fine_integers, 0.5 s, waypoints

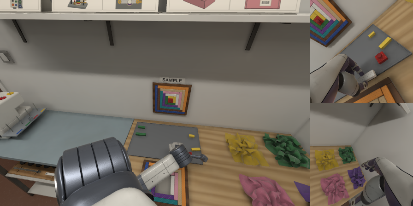R 595 35 522, 0 0 -100, 100 0 0, 96, tips 15 -12 123, 21 106 124, 4 106 125, -13 107 122, -28 104 102. L 423 373 63, 0 6 -100, -62 -78 -5, 4, tips 15 -34 124, 16 -62 125, 7 -44 63, -10 -41 57, -21 -41 52. Base. Camera 95 75 739, 42 70 -58, 86 -52 0
59470,3492,52215,-22206,-22212,5,9600,1493,-1202,12307,2112,10563,12424,394,10632,12533,-1255,10667,12163,-2815,10435,10223,42282,37274,6300,-29103,10113,306,412,1497,-3390,12393,1586,-6163,12471,661,-4443,6324,-1025,-4141,5704,-2146,-4080,5159,0,0,0

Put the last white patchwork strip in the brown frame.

59468,3462,52221,-22218,-22214,-3,9600,1492,-1200,12307,2113,10562,12425,393,10631,12533,-1256,10666,12164,-2816,10434,10224,31623,33397,5625,-29032,10104,626,0,1664,-4437,12005,1735,-5122,12125,660,-4543,6237,-1049,-4164,5686,-2143,-4178,5063,-2,2,0
